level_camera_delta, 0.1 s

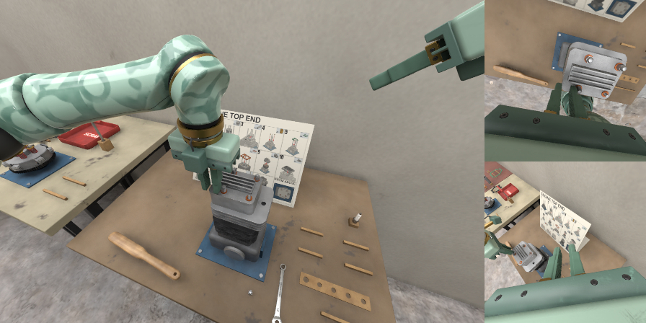R 232 96 311, -40 70 59, 82 -1 57, 15. L -63 282 247, 0 100 0, 94 0 -34, 15. Base. Head 0 41. Camera 566, 0 66 75, 100 0 0

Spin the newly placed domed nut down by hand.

R499499499500500500500 L501499490500500500500
